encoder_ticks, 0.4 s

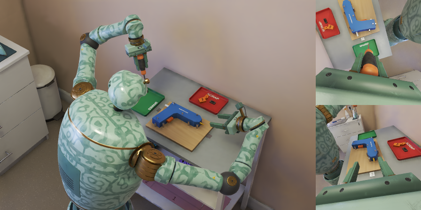R joints 83 46 -52 81 -80 105 -104, 566 -164 123, -24 88 -41, 96 27 -1, 56. L joints 127 56 -65 113 -107 136 93, 436 221 255, 0 -27 -96, -96 26 -7, 31. Torso joints 149. Base. Camera -444 -1041 1514, 43 56 -70, 79 -61 0
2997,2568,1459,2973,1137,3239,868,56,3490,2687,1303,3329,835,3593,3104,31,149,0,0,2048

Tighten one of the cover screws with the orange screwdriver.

2997,2568,1460,2973,1137,3238,869,56,3501,2437,1282,3354,810,3570,3218,0,149,0,0,2048
